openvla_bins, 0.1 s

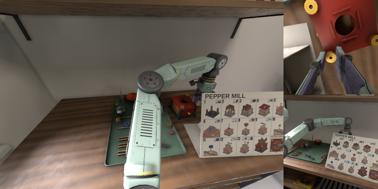R 353 44 592, 1 82 57, 12 -56 82, 23. Base. Camera 494, 0 -82 -57

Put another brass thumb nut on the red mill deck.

128 129 129 128 128 128 38 128 128 128
